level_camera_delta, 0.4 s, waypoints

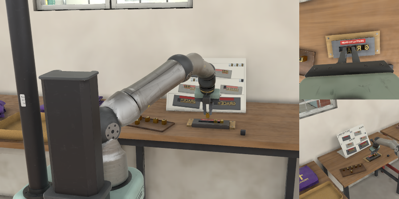R 260 538 1657, 9 94 33, 97 0 -25, 15. Base. Camera 608, -1 27 96, 100 3 0

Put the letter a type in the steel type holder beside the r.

R509516499500499500485 B500500500
